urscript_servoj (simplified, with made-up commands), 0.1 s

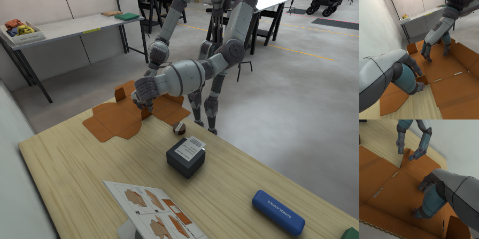R joints 33 18 -45 104 2 -81 47, 631 4 23, 1 -1 -100, 100 1 1, 68, tips 21 14 153, 30 102 155, 6 103 154. L joints 61 21 -41 53 86 -88 -66, 748 132 69, -26 -8 -96, -7 100 -6, 24, tips 21 -36 153, 30 -80 154, 6 -81 155. Torso joints 553. Base. Camera 1155 769 643, -53 -52 -67, -69 73 -2
right: servoj([0.5792, 0.3073, -0.7845, 1.8125, 0.0288, -1.4182, 0.8126])
right: rq_move(109)
right: set_thumb([0.021, 0.014, 0.153])
right: set_index([0.030, 0.102, 0.155])
right: set_middle([0.006, 0.103, 0.154])
left: servoj([1.0732, 0.3676, -0.7227, 0.9183, 1.5011, -1.5392, -1.1581])
left: rq_move(203)
left: set_thumb([0.021, -0.036, 0.153])
left: set_index([0.030, -0.080, 0.154])
left: set_middle([0.006, -0.081, 0.155])
set_torso([0.553])
set_base([0.000, 0.000, 0.0000])

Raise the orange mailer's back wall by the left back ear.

right: servoj([0.5732, 0.3092, -0.7928, 1.8011, 0.0117, -1.4015, 0.8170])
right: rq_move(105)
right: set_thumb([0.021, 0.013, 0.153])
right: set_index([0.030, 0.103, 0.155])
right: set_middle([0.006, 0.104, 0.154])
left: servoj([1.0794, 0.3633, -0.7229, 0.9076, 1.4997, -1.5389, -1.1632])
left: rq_move(223)
left: set_thumb([0.021, -0.041, 0.153])
left: set_index([0.030, -0.077, 0.154])
left: set_middle([0.006, -0.075, 0.155])
set_torso([0.552])
